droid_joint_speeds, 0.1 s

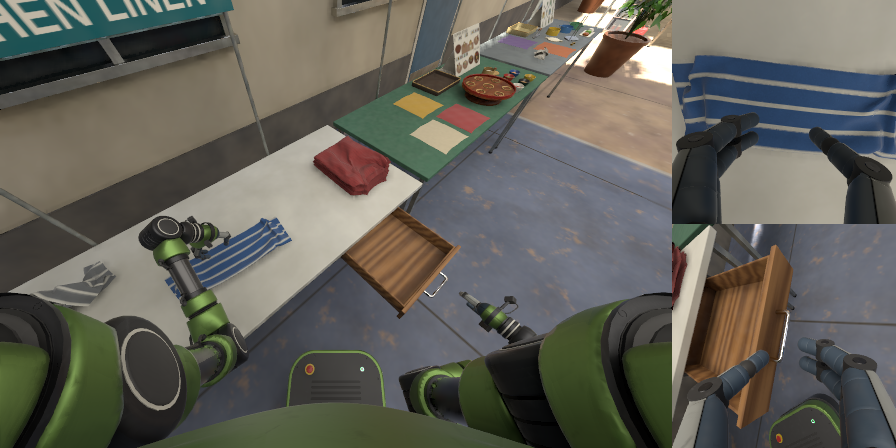R joints 76 -8 98 74 -110 54, 340 -465 822, 68 8 -73, -43 -76 -48, 32, tips 0 -25 145, 12 23 147, -12 24 146. L joints 35 9 107 39 -100 101, 500 438 900, 15 14 -98, 62 -78 -2, 55, tips 0 37 146, 12 -35 147, -12 -35 146. Torso joints 625. Base. Head 0 55. Camera 104 0 1620, 57 0 -82, 0 -100 0

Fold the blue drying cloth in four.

[0.00, 0.00, 0.00, 0.00, 0.00, 0.00, 0.75, 0.000, 0.000, 0.000, 0.000, 0.000, 0.000, 0.000, 0.000, 0.000, -0.04, 0.08, -0.26, -0.02, 0.03, 0.01, 0.56, 0.000, 0.000, 0.000, 0.000, 0.000, 0.000, 0.000, 0.000, 0.000, 0.000, 0.000, 0.000, 0.00, 0.00, 0.00]
